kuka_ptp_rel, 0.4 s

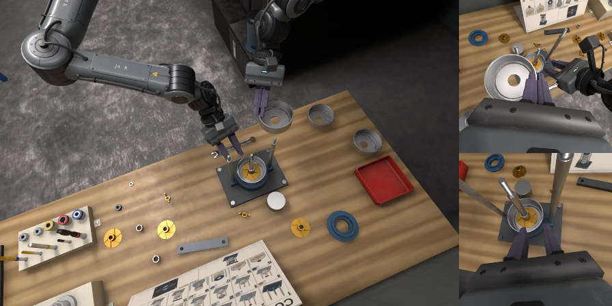R joints 82 37 -104 106 -42 -41 -51, 572 -100 117, 62 17 -76, 26 -97 0, 33. L joints 84 30 -83 111 -66 -32 -52, 537 -1 250, 54 -36 -76, -55 -83 0, 5. Torso joints 456. Base. Camera 884 -183 821, -42 9 -90, 36 93 -7

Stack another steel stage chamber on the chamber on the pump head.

R: PTP_REL {A1 -0.15, A2 7.29, A3 -3.02, A4 -2.63, A5 5.72, A6 1.85, A7 -2.67}
L: PTP_REL {A1 1.51, A2 -11.42, A3 -1.85, A4 -10.10, A5 0.76, A6 -0.32, A7 1.05}
L: GRIP(0.0)
